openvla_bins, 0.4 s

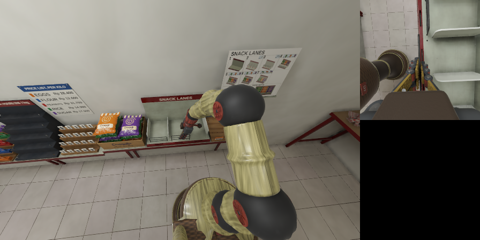R 15 129 913, -24 60 76, -9 -79 60, 3. Base. Head -6 53. Camera 1790, 0 -60 -80

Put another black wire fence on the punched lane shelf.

111 130 159 128 128 127 0 128 128 128 128 128
